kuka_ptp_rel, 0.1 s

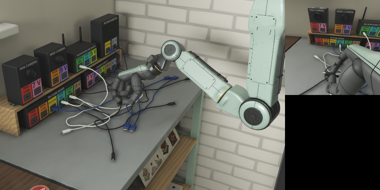R joints 12 -12 127 27 -77 13, 493 58 106, 7 53 -85, 98 -18 -3, 0, tips 22 42 128, 25 66 131, 8 54 76, -14 52 67. Torso joints 693. Base. Camera -47 1004 707, 39 -80 -46, -90 -45 2

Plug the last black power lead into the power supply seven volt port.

PTP_REL {A1 0.20, A2 0.60, A3 -0.15, A4 -3.05, A5 0.73, A6 4.23}
GRIP(0.3)
